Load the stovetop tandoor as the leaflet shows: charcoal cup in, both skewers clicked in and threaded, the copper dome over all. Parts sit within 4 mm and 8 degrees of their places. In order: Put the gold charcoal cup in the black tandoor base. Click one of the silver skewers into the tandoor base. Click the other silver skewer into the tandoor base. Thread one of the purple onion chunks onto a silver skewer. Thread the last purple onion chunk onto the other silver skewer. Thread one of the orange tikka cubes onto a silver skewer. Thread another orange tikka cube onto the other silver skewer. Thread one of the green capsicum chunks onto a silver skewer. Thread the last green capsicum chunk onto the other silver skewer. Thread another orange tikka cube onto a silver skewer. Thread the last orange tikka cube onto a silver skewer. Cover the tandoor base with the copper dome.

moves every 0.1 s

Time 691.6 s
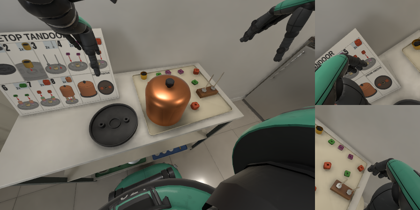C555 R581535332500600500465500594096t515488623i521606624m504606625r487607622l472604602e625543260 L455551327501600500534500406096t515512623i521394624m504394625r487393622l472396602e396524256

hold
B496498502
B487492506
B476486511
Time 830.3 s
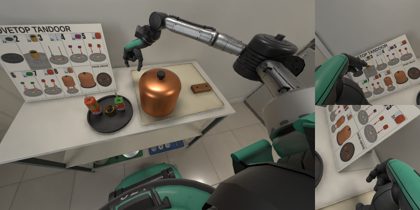C555 R478581365493598483409500541030t515516624i515578625m506544574r490540566l479539560e573535317 L410520283512591540532535412096t515512623i521394624m504394625r487393622l472396602e387527171

R543513521498481501500e506510498
R540512519498483501500e501506500
R535509517498485501500
R525506512499489501500
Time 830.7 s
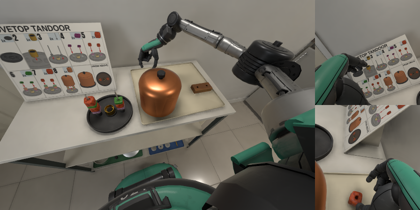C555 R495586372495597478402499518030t515516624i515578625m506544574r490540566l479539560e574538316 L410520282512591540532535412096t515512623i521394624m504394625r487393622l472396602e387527171

R515504507500493500500
hold
R502500501
hold
hold
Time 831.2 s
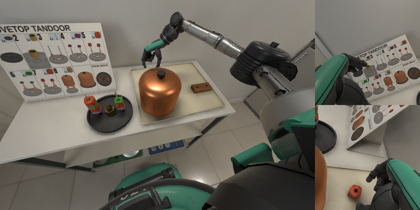C555 R497587374497598478401500514030t515516624i515578625m506544574r490540566l479539560e573539316 L410520282512591540532535412096t515512623i521394624m504394625r487393622l472396602e387527171

R497505499
R494512498
R490521497
R488528496
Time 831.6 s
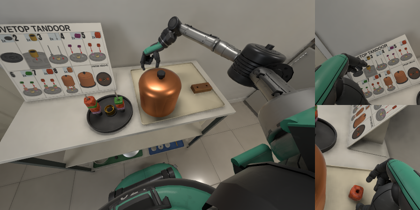C555 R495591373497598478401500514030t515516624i515578625m506544574r490540566l479539560e571541317 L410520282512591540532535412096t515512623i521394624m504394625r487393622l472396602e387527171

R490530497
R495527499500500500500
R498520499
R500514500
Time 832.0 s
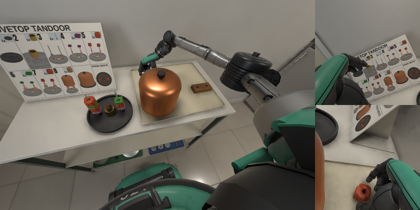C555 R492603372497597478401500514030t515516624i515578625m506544574r490540566l479539560e568546316 L410520282512591540532535412096t515512623i521394624m504394625r487393622l472396602e387527171

R500507500
hold
hold
hold
Rt500505500i500495500
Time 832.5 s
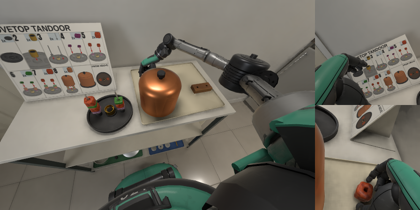C555 R492605372497597478401500514030t515516624i515578625m506544574r490540566l479539560e568547316 L410520282512591540532535412096t515512623i521394624m504394625r487393622l472396602e387527171

R500499500
hold
Rt500503500i500496500
Rt500503500
Rt500503500i500496500
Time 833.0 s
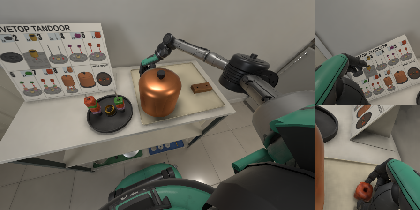C555 R492605372497597478401500514021t515521624i515572625m506543574r490540566l479539560e568547316 L410520282512591540532535412096t515512623i521394624m504394625r487393622l472396602e387527171

Rt500503500i500496500
Rt500503500
Rt500501500i500499500
R500498500t501505499i501496499m500500499r500500499l500501499
R500494499t501509498i501491498m500500497r500500497l500500497e501494501
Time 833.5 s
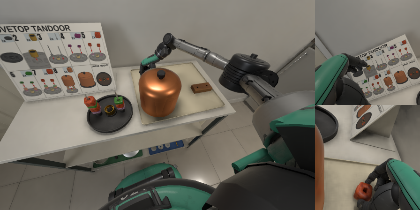C555 R492604372497597478401500514018t515524624i516570625m506543573r490540566l479539559e568547316 L410520282512591540532535412096t515512623i521394624m504394625r487393622l472396602e387527171

R500488499t501510498i501490498l501500497
R499477499t501510498i501489498m500500497r500500497l501500497
R496469497500499500500t501510498m500500497r500500497l501501497
R482468492500496500500t501511498m500500497
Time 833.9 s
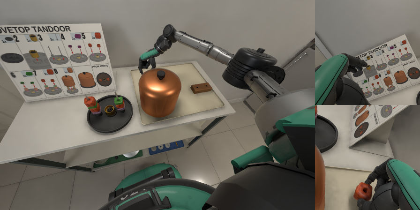C555 R491595371497598478401500513017t515524624i516568625m506544569r490540562l479540555e569543317 L410520283512591540532535412096t515512623i521394624m504394625r487393622l472396602e387527171

R467471485500494500500m500500497r500500497l500500498
R459474480500492500500m500500497r500500497l500500498e477488506
R458476478500492500500e475488505
R461476474500492500500m500500497r500501497l500501498e478490503
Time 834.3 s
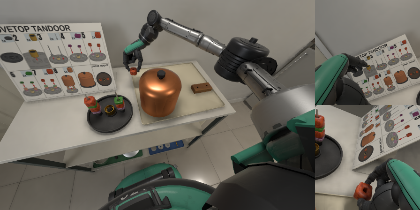C555 R473584362500597478400500502016t515525624i516569625m506544566r490540559l479540553e560538319 L410520283512591540532535412096t515512623i521394624m504394625r487393622l472396602e387527171

R466475469500491500500e483490502
R475476462500491500500e494491501
R482476458500491500500m500501498r499501499l500501499e500492501
R490476455500491500500e508492500
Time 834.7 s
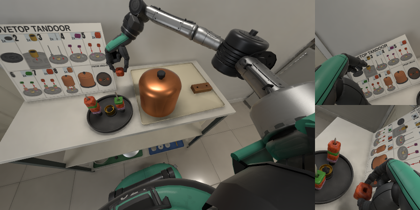C555 R463573346503598478401500488017t515525624i516569625m506544563r490541557l478541551e557534319 L410520283512591540532535412096t515512623i521394624m504394625r487393622l472396602e387527171

R497478453499492500500e512492500
R500480457499493500500r500502499
R500482463500494500500
R500488473499495500500
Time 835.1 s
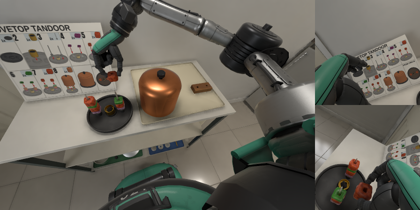C555 R463565328505598479402500478017t515525624i516569625m506545563r490543556l478542551e561531319 L410519282512591540532535412096t515512623i521394624m504394625r487393622l472396602e387527171

R501492483499497500500
hold
hold
R500500500
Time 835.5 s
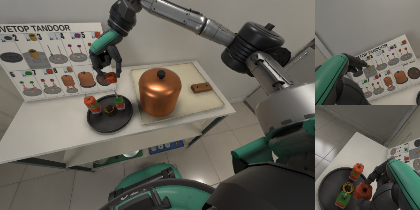C555 R463563326505597478403500477017t515525624i516569625m506545563r490543556l478542551e562531319 L410520282512591540532535412096t515512623i521394624m504394625r487393622l472396602e387527171

hold
R500500498
R501501494
R503503488
R504507484
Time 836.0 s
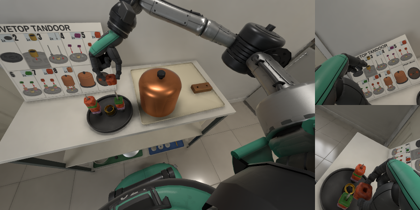C555 R463564323505597478403500477017t515525624i516569625m506545563r490543556l478542551e563531319 L410520282512591540532535412096t515512623i521394624m504394625r487393622l472396602e387527171

R504511484500501500500
R503514490
R501514496e504503499
R500516500e502503499
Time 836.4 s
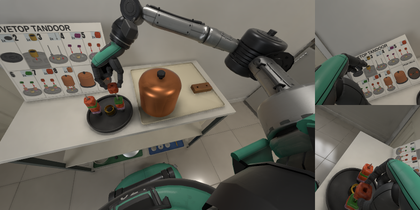C555 R464570318505597478403500477017t515525624i516569625m506545563r490543556l478542551e566533318 L410520282512591540532535412096t515512623i521394624m504394625r487393622l472396602e387527171

R500518500
R500523500
R500525500
R500522500
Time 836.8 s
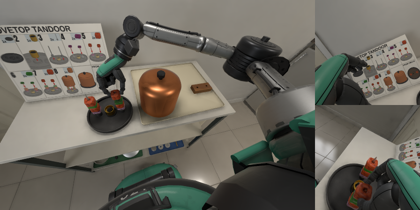C555 R464580319505597478403500477017t515525624i516569625m506545563r490543556l478542551e566538318 L410520283512591540532535412096t515512623i521394624m504394625r487393622l472396602e387527171

R499514500
R500507500
hold
hold
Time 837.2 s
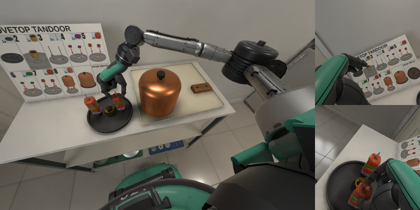C555 R464583319505597478403500477017t515525624i516568625m506545563r490543556l478542551e566539318 L410520283512591540532535412096t515512623i521394624m504394625r487393622l472396602e387527171

hold
Rt500508498i501493498
Rt500503500i500498500
Rt500499500i500501500
Rt500499500i500501500
Rt500498500i500502500
Rt500498500i500502500
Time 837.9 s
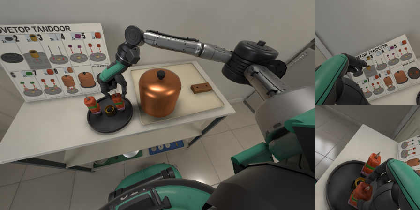C555 R465584319505597478403500477020t515522624i516570625m506545563r490543556l478542551e566539318 L410520283512591540532535412096t515512623i521394624m504394625r487393622l472396602e387527171

Rt500494500i500506500m500500502r500499501l500499501
Rt500492500i500508500m500499506r500499502l501498503
Rt500494500r500498506l500498505
Rm500500506r500499504l500499503
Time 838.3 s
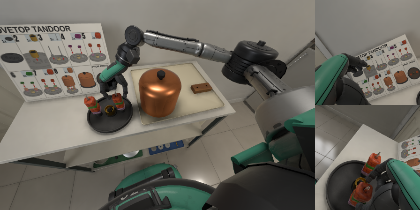C555 R465584319505597478403500477031t515515624i516578625m506544568r490542559l479540554e566539318 L410520283512591540532535412096t515512623i521394624m504394625r487393622l472396602e387527171

Rm500500506r500497504l500500502
Rr500498503l501500502
R500498500m500500503r500499503
R500493500r500500502
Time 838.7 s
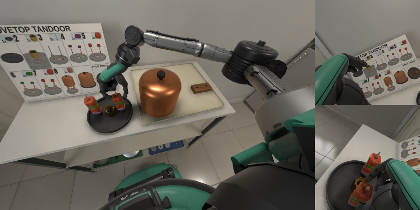C555 R465583319505597478403500477032t515515624i516579625m506544573r490539563l479539557e566539318 L410520283512591540532535412096t515512623i521394624m504394625r487393622l472396602e387527171

R500486500m500500501r500500502l500500502
R500476499r500500502
R500470499r500501501l500500502e499485502
R500474500r500501501e500486501
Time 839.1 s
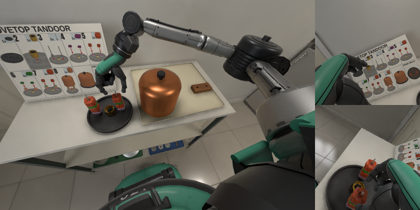C555 R464574318505597478403500478032t515514624i516579625m506544574r490539566l478539559e566535318 L410520283512591540532535412096t515512623i521394624m504394625r487393622l472396602e387527171

R500482500
R500490500
hold
hold
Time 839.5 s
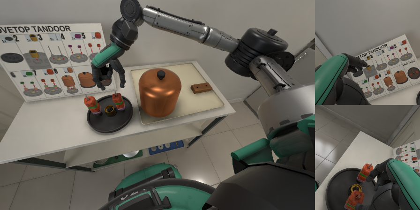C555 R464569319505597478403500478032t515514624i516579625m506544574r490540566l478539559e566533318 L410520283512591540532535412096t515512623i521394624m504394625r487393622l472396602e387527171

hold
Rt500499500i500502500
Rt500494501i501508501m499501511
Rt500484501i504516502m499514535
Rt500478499i507522499m499537547
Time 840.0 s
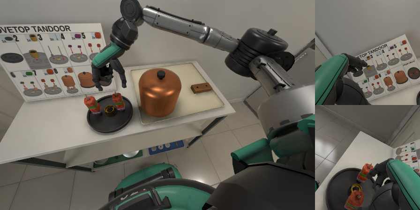C555 R464569319505597478403500478051t515504626i518592627m505548598r490540566l478539559e566533318 L410520283512591540532535412096t515512623i521394624m504394625r487393622l472396602e387527171

Rt500480498i506517498m501557538
Ri504510498m501544517
Rm501527502
Ri501501500m501512499
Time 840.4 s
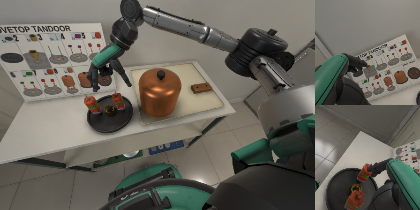C555 R464569319505597478403500477096t515488623i523604625m506601625r490540566l478539559e566533318 L410520283512591540532535412096t515512623i521394624m504394625r487393622l472396602e387527171

hold
R501499500t500507501i501497500m500495500
R506497501501501500500t500513501i500490501m500488500
R513494504502504500500t500515501i500486501m500488500
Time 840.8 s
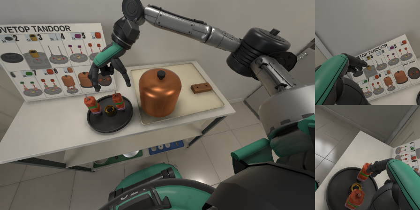C555 R466569319505598479402500479085t515498624i524598625m506597625r490540566l478539559e567533318 L410520283512591540532535412096t515512623i521394624m504394625r487393622l472396602e387527171

R523490507503507500500t500512500i500488500m500488500
R533486510504509500500t500512500i500489500m500488500
R540483512505511500500t500512500i500489500m500488500
R544481514506513500500t500507500i500490500m500495500e544488482
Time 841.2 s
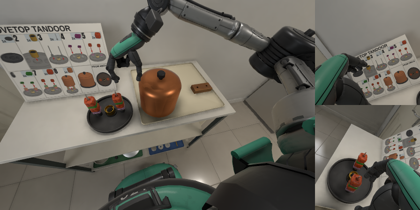C555 R480563324502599485400501494055t515512624i524583626m506582625r490540566l478539559e581530314 L410520283512591540532535412096t515512623i521394624m504394625r487393622l472396602e387527171

R546480515506514499500t500504500i500496500m500495500
R546480514506513499500t500501500m500498500
R546480514506513499500t500505500i500499500m500496500r500500499l500500499
R545480514505513499500t499500500i500499500m500499500r499500500l501500500
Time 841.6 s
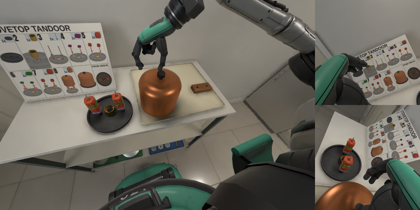C555 R500554331500600494401501514048t515516624i524580626m506579625r490540566l478539559e599527304 L410520283512591540532535412096t515512623i521394624m504394625r487393622l472396602e387527171

R541482513505512500500t500504500i500496500m500497500r500500499l501500499
R535485511504510499500t500499500i500499500m500499500r500500501l500500501
R524490508503507499500m500500499
R514493505502504499500m500501500
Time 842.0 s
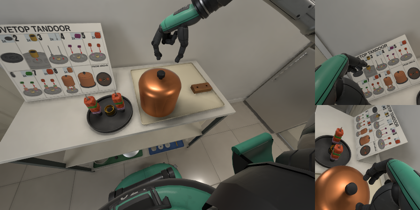C555 R514548335500600500404500527047t515516624i524578626m506578625r490540566l478539560e608526295 L410520283512591540532535412096t515512623i521394624m504394625r487393622l472396602e387527171

R506497502
R501499501500501500500
R500500500
hold
R499501499
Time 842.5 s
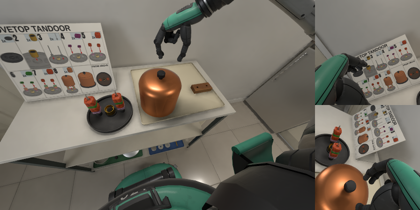C555 R515548336500600500404500529048t515515624i524578626m506578625r490540567l478539560e609526294 L410520283512591540532535412096t515512623i521394624m504394625r487393622l472396602e387527171

R496505499
R492510498
R487519496
R484526495e497503504
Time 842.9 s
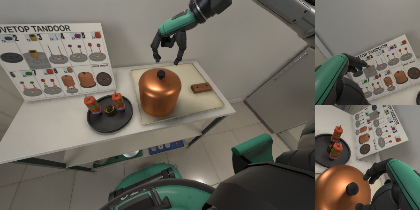C555 R511552335500600500404500528048t515515624i524578626m506578625r490540567l478539560e608527296 L410520283512591540532535412096t515512623i521394624m504394625r487393622l472396602e387527171

R489528496e499501501
R495524498e501503499
R499519499
R500514499
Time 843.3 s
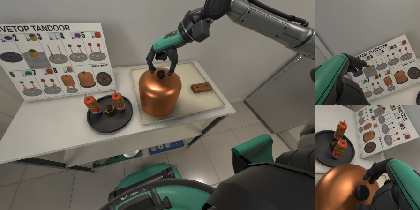C555 R508563333500600500404500528048t515515624i524578626m506578625r490540567l478539560e608528296 L410519282512591540532535412096t515512623i521394624m504394625r487393622l472396602e387527171

R500507500
R500502500
hold
hold
R500499500t500504500i500496500m500496500
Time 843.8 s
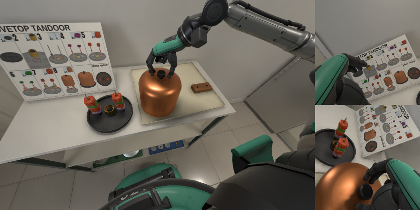C555 R508565333500600500404500528048t515515624i524578626m506578625r490540567l478539560e608528295 L410519282512591540532535412096t515512623i521394624m504394625r487393622l472396602e387527171

Rt500505500i500495500m500495500
R500499500t500505500i500495500m500495500
R500499500t500505500i500494500m500495500
Rt500504500i500494500m500495500
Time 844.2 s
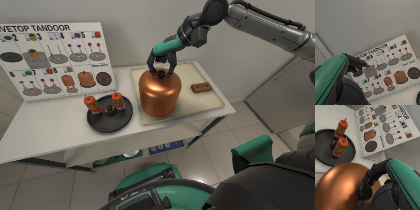C555 R508564333500600500404500528037t515521624i524572626m506573625r490540567l478539560e608528295 L410519282512591540532535412096t515512623i521394624m504394625r487393622l472396602e387527171

Rt500504500i500494500m500495500
Rt500504500i500494500m500495500
Rt500505500i500494500m500495500
Rt500499500i500494500m500495500
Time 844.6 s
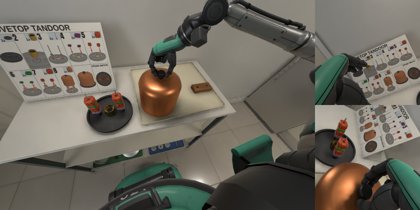C555 R508564333500600500404500528028t515524625i524566626m506566626r490540567l478539560e608528295 L410519282512591540532535412096t515512623i521394624m504394625r487393622l472396602e387527171

Rt500499500i500499500m500495500
Rt501511497i499494498m500496498r500500499l501500499
Rt502522494i498490496m500493496r500500497l501500497
Rt502526493i498488496m499492496
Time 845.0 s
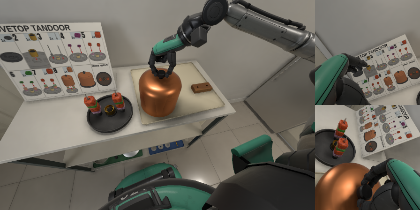C555 R508564333500600500404500528025t515524624i524564626m506564625r490540565l479539559e608528295 L410519282512591540532535412096t515512623i521394624m504394625r487393622l472396602e387527171

R500498500t501520495i499490497m499493497r500500497
R500493500r500500497l501500497
R500486500r500500497
R500472500t502521494i498488497m500491497r500500497
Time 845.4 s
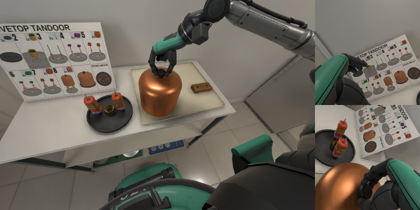C555 R508562333500600500404500529024t514526624i525565626m506565625r490540562l479539555e608528295 L410519282512591540532535412096t515512623i521394624m504394625r487393622l472396602e387527171

R500458499t503523493i497487496m500490496r500500497l500500498
R500448499t503526491i497485495m500489495l500500498
R499443499r500501497l500500498
R497442498l500501498e486480511
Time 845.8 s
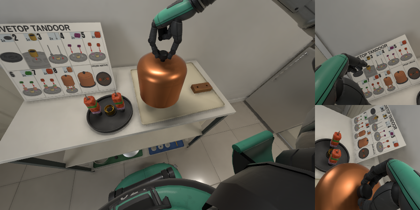C555 R508542333500600500404500529023t515526624i524565626m506564625r490540559l479540553e605524299 L410519282512591540532535412096t515512623i521394624m504394625r487393622l472396602e387527171

R492444497t503525492
R479450495
R465460492r499501499l500501499
R454476490
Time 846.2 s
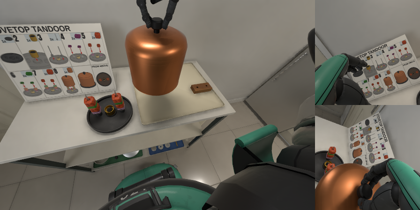C555 R499522332500600500404500528023t515526624i524565626m506564625r490541557l479541551e593515306 L410520283512591540532535412096t515512623i521394624m504394625r487393622l472396602e387527171

R448490488e461484517
R446500488r500502499l500501500e461485514
R446504488e460488512
R446506487e458490510
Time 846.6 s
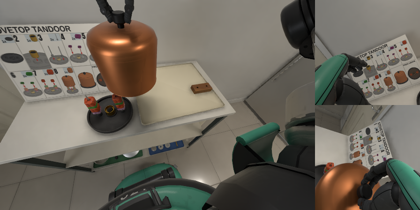C555 R477521327500600500404500528023t515526624i524565626m506564625r490543556l478542551e576509312 L410520283512591540532535412096t515512623i521394624m504394625r487393622l472396602e387527171

R446507487e457493508
R449505489e457493505
R455504491e462494502
R469503493e475496500
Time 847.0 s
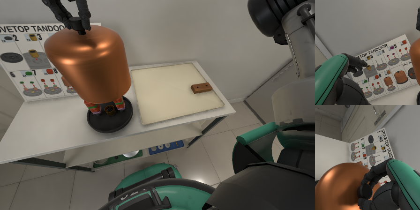C555 R455524322501600500404501528023t515526624i524565626m506564625r490543556l478542551e558505315 L410520283512591540532535412096t515512623i521394624m504394625r487393622l472396602e387527171

R482501495e484496499
R493499498
hold
hold
